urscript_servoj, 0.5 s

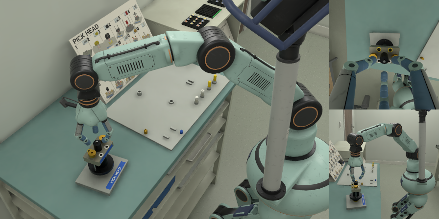R joints -54 41 56 -7 78 151, 369 504 200, 0 0 -100, -10 -99 0, 41, tips 0 -29 149, 24 14 148, -24 14 148. Torso joints 258. Base. Camera -285 889 1041, 49 -52 -70, -72 -69 1
servoj([-0.9436, 0.7114, 0.9715, -0.1241, 1.3663, 2.6386])
rq_move(182)
set_thumb([0.000, -0.029, 0.149])
set_index([0.024, 0.014, 0.148])
set_middle([-0.024, 0.014, 0.148])
set_torso([0.258])
set_base([0.000, 0.000, 0.0000])

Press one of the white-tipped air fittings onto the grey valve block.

rq_move(0)
set_thumb([0.000, -0.082, 0.146])
set_index([0.071, 0.041, 0.146])
set_middle([-0.071, 0.041, 0.146])
